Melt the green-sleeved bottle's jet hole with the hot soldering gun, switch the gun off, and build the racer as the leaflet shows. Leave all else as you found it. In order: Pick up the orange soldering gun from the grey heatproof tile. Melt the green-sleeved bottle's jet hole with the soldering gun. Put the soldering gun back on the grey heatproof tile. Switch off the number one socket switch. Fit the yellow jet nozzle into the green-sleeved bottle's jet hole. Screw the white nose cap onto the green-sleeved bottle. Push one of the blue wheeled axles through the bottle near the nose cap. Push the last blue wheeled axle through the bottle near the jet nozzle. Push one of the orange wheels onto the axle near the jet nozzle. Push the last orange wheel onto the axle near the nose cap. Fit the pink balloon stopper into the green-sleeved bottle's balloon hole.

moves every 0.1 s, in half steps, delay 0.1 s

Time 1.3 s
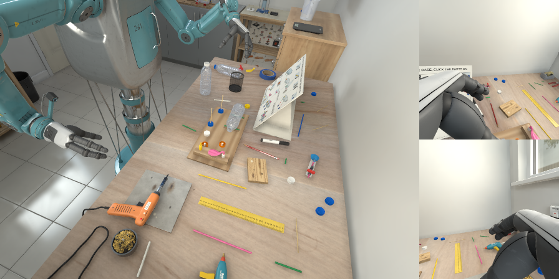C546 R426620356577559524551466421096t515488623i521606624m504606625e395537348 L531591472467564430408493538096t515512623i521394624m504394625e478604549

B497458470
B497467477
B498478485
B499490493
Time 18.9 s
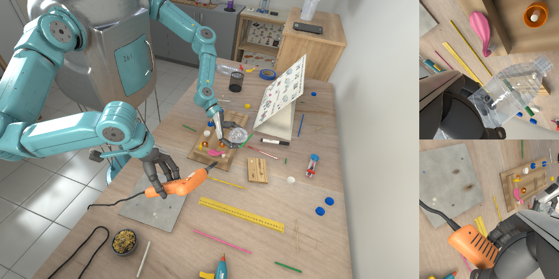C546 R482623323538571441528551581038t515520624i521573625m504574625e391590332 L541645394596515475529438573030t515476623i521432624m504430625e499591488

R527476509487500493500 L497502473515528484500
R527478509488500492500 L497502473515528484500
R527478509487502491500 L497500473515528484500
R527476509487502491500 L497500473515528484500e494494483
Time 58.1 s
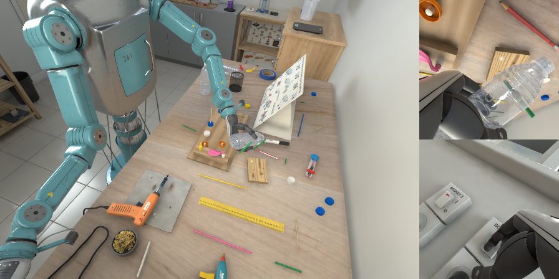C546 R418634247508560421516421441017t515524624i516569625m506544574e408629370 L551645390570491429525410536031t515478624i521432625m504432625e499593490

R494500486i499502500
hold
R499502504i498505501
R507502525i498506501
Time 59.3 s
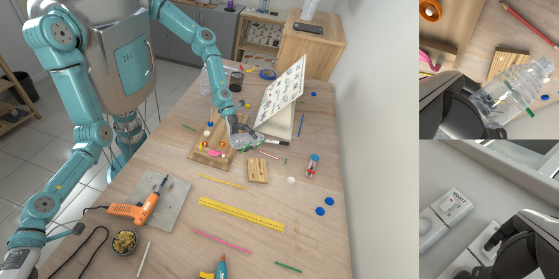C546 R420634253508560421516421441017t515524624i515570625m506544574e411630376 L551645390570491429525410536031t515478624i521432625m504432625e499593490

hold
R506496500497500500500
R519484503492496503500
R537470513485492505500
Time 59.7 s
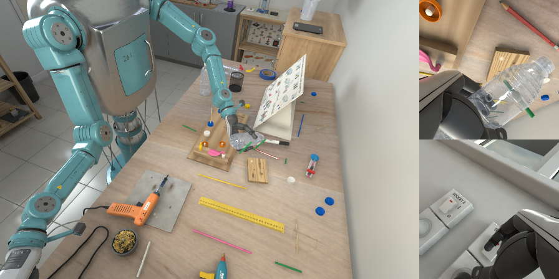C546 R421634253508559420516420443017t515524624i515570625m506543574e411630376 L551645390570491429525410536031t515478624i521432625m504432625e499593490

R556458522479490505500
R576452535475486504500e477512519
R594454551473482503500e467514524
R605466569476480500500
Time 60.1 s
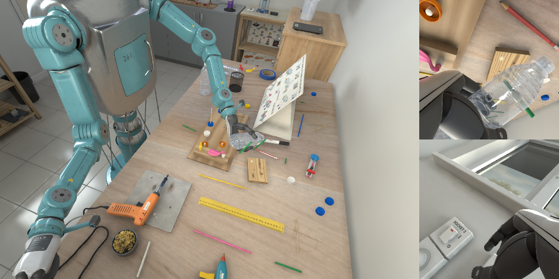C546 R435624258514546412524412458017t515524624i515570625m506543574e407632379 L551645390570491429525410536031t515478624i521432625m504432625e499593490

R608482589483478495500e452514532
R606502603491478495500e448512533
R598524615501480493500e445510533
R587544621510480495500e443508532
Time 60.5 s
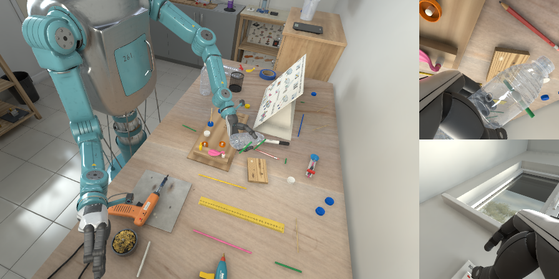C546 R458621278528537411526408471017t515524624i515570625m506543574e400635386 L551645390570491429525410536031t515478624i521432625m504432625e499593490

R573558622518482498500e447504530
R557564618524484500500e454502529
R544564609526486502500e461500527
R531558591523490505500e471500522
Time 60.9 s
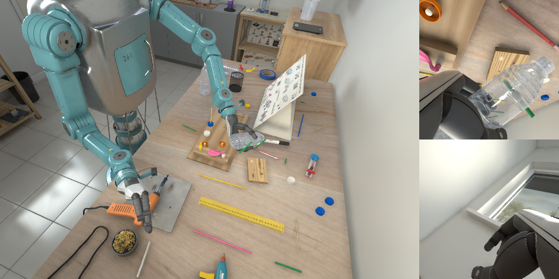C546 R472634304539548421529413461017t515524624i515570625m506543574e389636393 L551645390570491429525410536031t515478624i521432625m504432625e499593490

R520544567517492505500e478498515
R510528542511494502500e486498509
R504512517e494500503
hold
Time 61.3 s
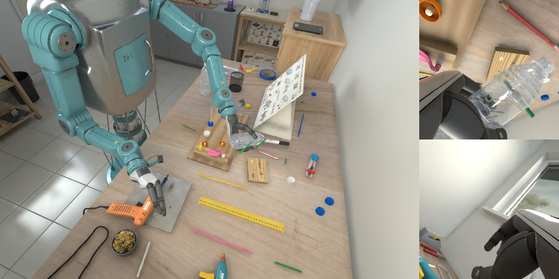C546 R476643317541557429533418453017t515524624i515570625m506543574e384636397 L551645390570491429525410536031t515478624i521432625m504432625e499593490

hold
hold
R505498507500496503500e491498489 L499496504499500501500
R509496517502490507500e479494478 L495494509499498504500
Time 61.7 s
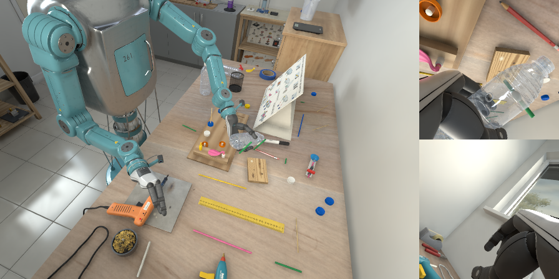C546 R476643317541557429533418453017t515524624i515570625m506543574e384636397 L551645390570491429525410536031t515478624i521432625m504432625e499593490

R515494530503482511500e467490462 L494490516499498507500
R520494543505476513500e464488456 L490484520498498509500
R525494550505470515500e468486455 L490482523496496510500
R528492553506468517500e472482445 L490480523496496510500
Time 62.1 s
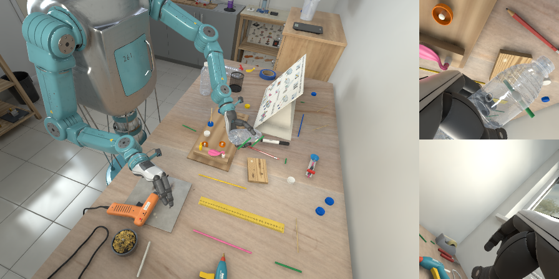C546 R480642325546563437547423457017t515524624i515570625m506543574e378635390 L549643394571494430529412538031t515478624i521432625m504432625e501591495

R528492553506468517500e476476429 L490480526496496510500
R528494553505468518500e483470421 L488482527498496511500
R528494553505468518500e491466421 L488480525498498511500
R528492553506468517500e501466422 L488480525496498510500
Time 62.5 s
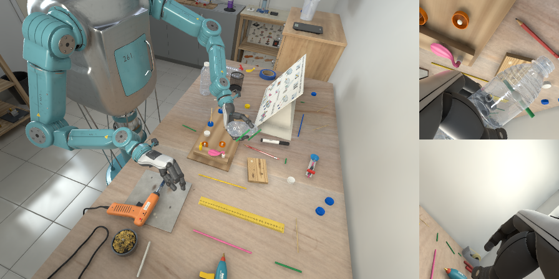C546 R486641337550571451565431467017t515524624i515570625m506543574e374630377 L546639400574498433535416541031t515478624i521432625m504432625e505587502

R529492554506470517500e511464423 L488480525496496510500
R529492554506470517500 L490480526498496511500
R528492553506468517500 L490480526498496511500
R526494551505468518500 L488480525496496510500
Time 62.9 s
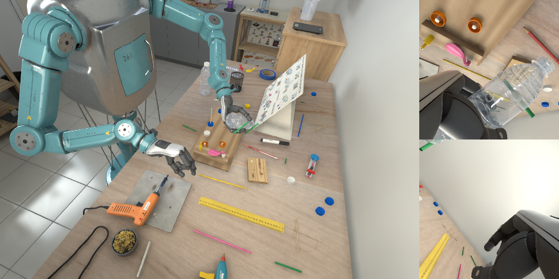C546 R491639347550578463577440479017t515524624i515570625m506543574e376623361 L544635404575502434540419543031t515478624i521432625m504432625e507583509

R523496551505470518500 L488480525495496512500
R521500554504470520500 L490482526495496512500
R516504553505470521500 L490486526496496510500
R514504553504470522500 L488488525498496511500
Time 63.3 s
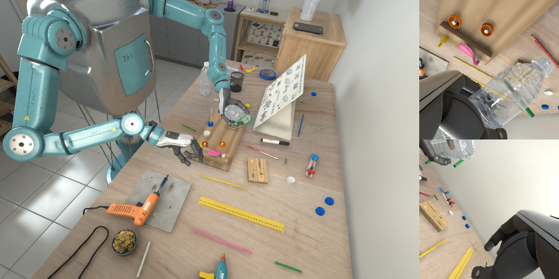C546 R497639361545587478589454499017t515524624i515570625m506543574e383615350 L541631411577507437545425547031t515478624i521432625m504432625e508580516

R511506553504472522500 L487490523498498511500
R512506555504472522500 L487492526498498511500
R512506555504472522500 L487492526496496510500t502489498
R512506555504472522500 L488490525496496510500
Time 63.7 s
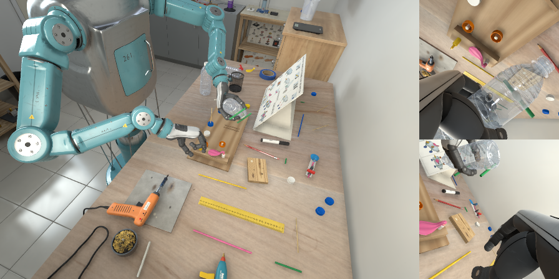C546 R498641371535593487593467514017t515524624i515570625m506543574e393610344 L539629415578511438550429549031t515478624i521432625m504432625e508578521

R512508555504472522500 L488492525496496510500
R512506555504472522500 L487490526498496511500
R512506555504472522500 L485492525498496511500
R512506555504472522500 L488490525496496510500
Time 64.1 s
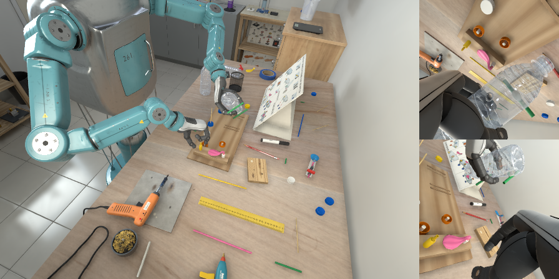C546 R501643385519598495592484535017t515524624i515570625m506543574e405608343 L536627422579517441554435553031t516478624i521432625m504432625e508577527

R512510555502472521500 L488492525495496512500
R512514552502474521500 L488492525496496513500
R510526542504478517500 L488492525498496511500
R507536531502484513500 L488490522498498509500
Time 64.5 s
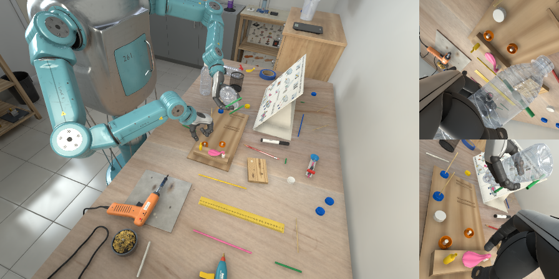C546 R502646396504600499585497553017t515524624i515570625m506543574e418608347 L533626427579522442558441557031t516478624i521432625m504432625e507576533

R504540517 L491494516497498506500
R503534506 L495496512499498504500
R500522500
R500508500500500500500 L499500501
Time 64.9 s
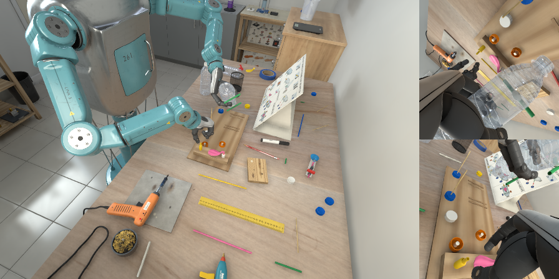C546 R503653399500600500582500557017t515524624i515570625m506543574e421610350 L532624430579524443559444558031t516478624i521432625m504432625e506575537

hold
Lt500490498
R500500500
R497508503
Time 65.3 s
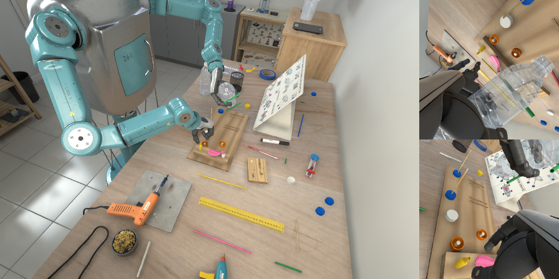C546 R503654399500600500582500557017t515524624i515570625m506543574e421610351 L531624430579524443559444558031t515478624i521432625m504432625e506575538

R493520507
R492532512
R492536512
R496532507501500499500
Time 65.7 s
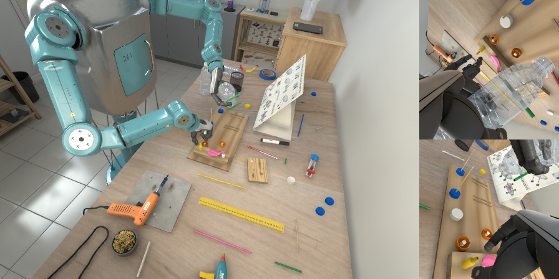C546 R502658401500600500582500557017t515524624i515570625m506543574e420612352 L531625430579524443559444558031t515478624i521432625m504432625e506575538

R497528503
R499522501
R499520501
R500514500
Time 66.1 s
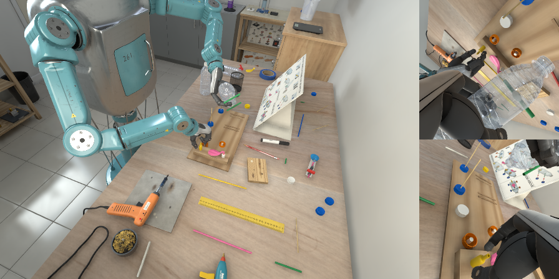C546 R501664402500600500582500557017t515524624i515570625m506543574e419614353 L531625430579524443559444558031t515478624i521432625m504432625e506575538

R500508500
R500504500
hold
hold
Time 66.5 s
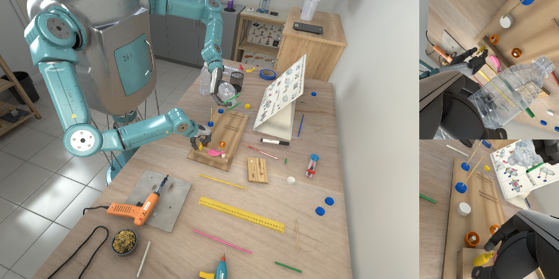C546 R501666402500600500582499557017t515524624i515570625m506543574e419615354 L531625430579524443559444558031t515478624i521432625m504432625e506575538

hold
Rt500504500i500495500
hold
Rt500504500i500495500
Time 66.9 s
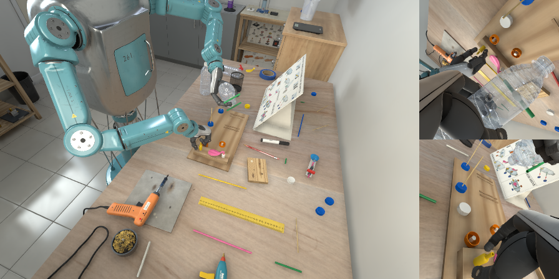C546 R501666402500600500582499557015t515526624i515568625m506543574e419615354 L531625430579524443559444558031t515478624i521432625m504432625e506575538

Rt500504500i500495500
Rt500504500i500495500
Rt500504500i500495500
Rt500504500i501495500
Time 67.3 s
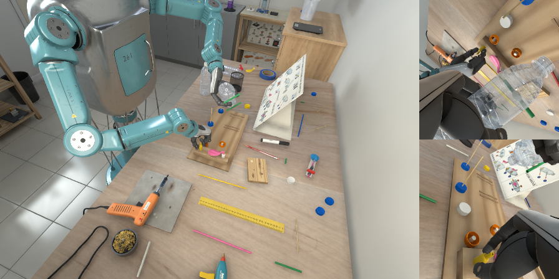C546 R501666402500600500582499557007t515531624i515562626m506543574e419615354 L531625430579524443559444558031t515478624i521432625m504432625e506575538

Rt500504500i501495500
Rt500504500i501494500
Rt500502499i500496499
Rt500506498i501493497m500500498
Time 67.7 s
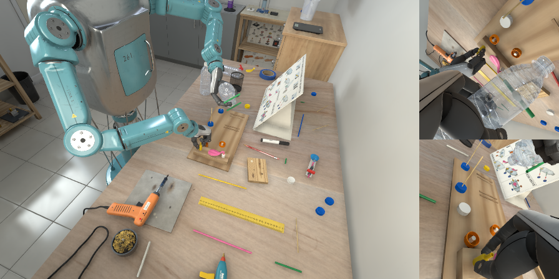C546 R501666402500600500582499557003t515533625i516559626m506543574e419615354 L531625430579524443559444558031t515478624i521432625m504432625e506575538

Rt501510496i502490495m500500497
Rm500500497
Rt501511497i501490497m500500497
Rm500500497
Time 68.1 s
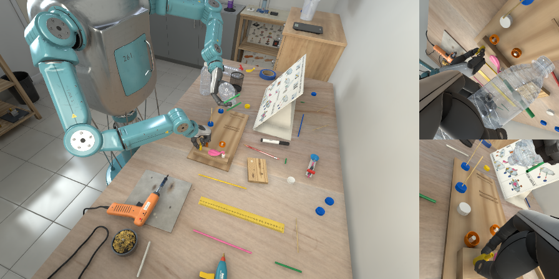C546 R501666402500600500582499557002t516534624i517557625m506544571e419615354 L531625430579524443559444558031t515478624i521432625m504432625e506575538

Rm500500497
hold
R500496500m500500497
R500488500
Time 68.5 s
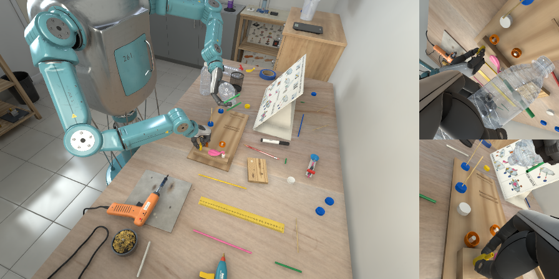C546 R501666402500600500582499557002t516534624i516558626m506544568e419615354 L531625430579524443559444558031t515478624i521432625m504432625e506575538

R501474499
R500454500499500501500t501510497m500500497 L500500497
R501436499500498500500
R504422498506494497500 L500502497
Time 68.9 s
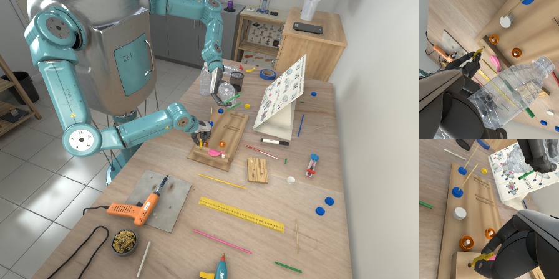C546 R501658402500600500582500557002t516534624i516558626m506544565e419613352 L531624430579524443559444558031t515478624i521432625m504432625e506575537

R510414495510488493500m500501498
R515412495514482488500 L498502496
R518412495519478485500
R520412494521478484500
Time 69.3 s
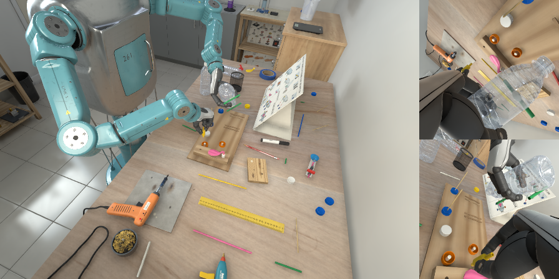C546 R504640401507599508575490565002t516534624i516558626m506545563e421607348 L531625429579524443559444558031t515478624i521432625m504432625e506575537

R520414494521478484500 L500500497
R520416496521478484500
R520420499521476484500 L500502497
R521424506519476482500
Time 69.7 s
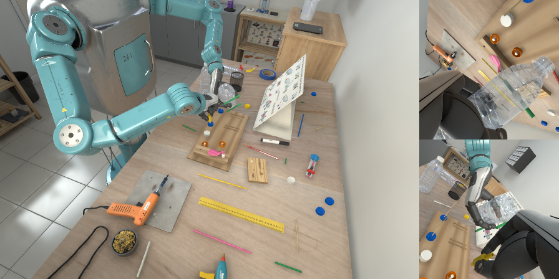C546 R509622401516596525561471573002t516534624i516558626m506545563e423603345 L531625429579524443559444558031t515478624i521432625m504432625e506575536

R522428515519478482500 L500500497
R522430517521478484500 L500500497
R522434520521476484500
R522436520521476484500 L500502497499500501500
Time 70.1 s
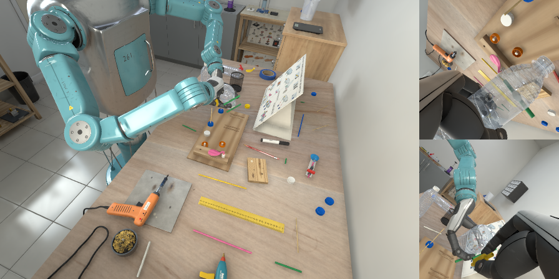C546 R513608404522589540546455577002t516534624i516558626m506545563e430601348 L531625428579524443559444558031t515478624i521432625m504432625e506576536

R522450523518480484500
R522472529514486488500 L500500497
R520494529510490493500 L499500499
R514510523 L499500499
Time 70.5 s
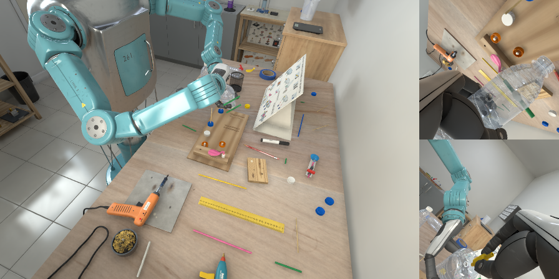C546 R518597410524580555528440575002t516534624i516558626m506545563e438600354 L531625428579525443560445559031t515478624i521432625m504432625e506576535

R508516515501498499500
R502510507
hold
hold
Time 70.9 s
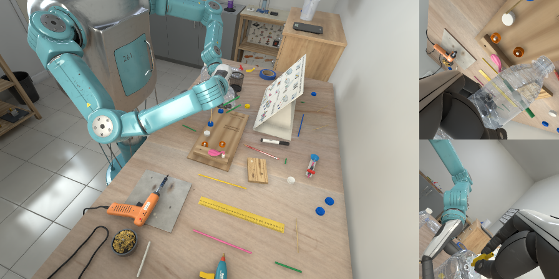C546 R519599413524579557525439575002t516534624i516558626m506545563e440601357 L531626428579525443560445559031t515478624i521432625m504432625e506576535

R501504501
R503508506e500498497
R505512510
R505514510
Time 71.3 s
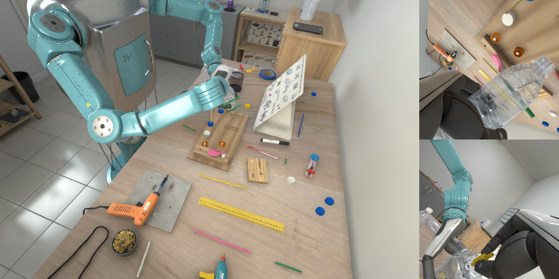C546 R520600414524579556525439575002t516534624i516558626m506545563e440601357 L531626428579525443560445559031t515478624i521432625m504432625e506576535

R503516511
R505514510
R503512508
R503510508
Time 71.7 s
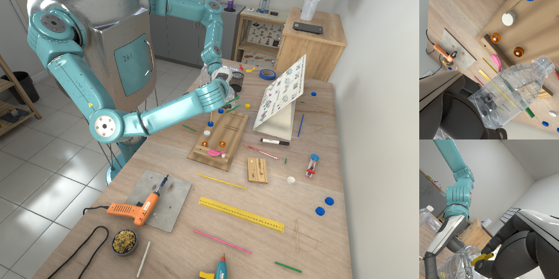C546 R521603416524579556526439575002t516534624i516558626m506545563e440602358 L531625428579525443560445559031t515478624i521432625m504432625e506576535

R503508506
hold
R500502500
hold
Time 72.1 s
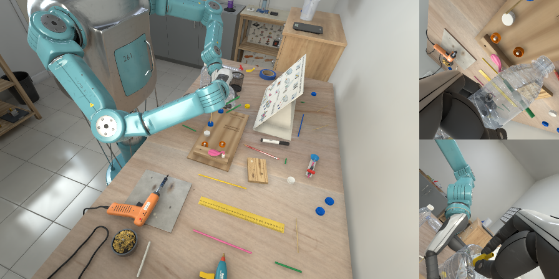C546 R521604417524579556525439575002t516534624i516558626m506545563e441603359 L531625428579525443560445559031t515478624i521432625m504432625e506576535

hold
R500500500t501513496i502486495 Lt502486498i500512497
Rt502522492i504478490m500500501 Lt503477494i500518494m500507498
R501502501t503528488i505472486 Lt503473492i499520493m500508497
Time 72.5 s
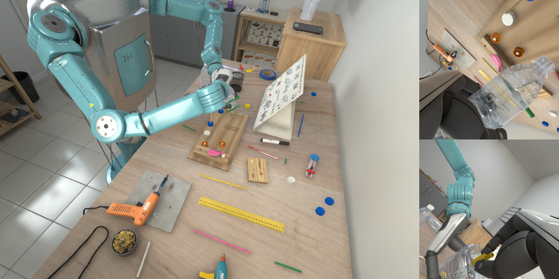C546 R521604417524579556526439575002t515534624i516557626m506545563e440603359 L531625428579525443560445559031t515478624i521432625m504432625e506576535

R502504504i505472486 Lt503472492i499521493m500509497
R502508507t504528488
R503512508m500500499 Lt502475493
R505516510
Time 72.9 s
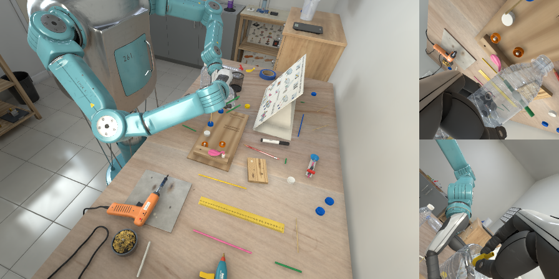C546 R521605418524579557525439575001t515535624i517557625m506545564e441603359 L531626428579525443560445559027t516475623i521433624m504433624e506576535

R505520513
R505522513
R505524513
R505524513
